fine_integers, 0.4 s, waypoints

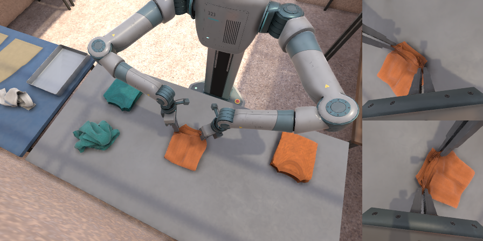R 555 -73 42, 14 19 -97, 91 36 20, 7. L 549 79 44, 10 -29 -95, -70 66 -28, 6. Base. Camera 863 146 979, -35 -21 -91, -39 92 -6
55480,-7327,4245,17374,25752,3701,703,54905,7919,4398,11913,-28462,4910,639,0,0,0

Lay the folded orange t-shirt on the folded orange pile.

59244,-7316,11863,20788,25204,4175,769,59058,8250,12285,15691,-23286,5304,405,-1,2,2
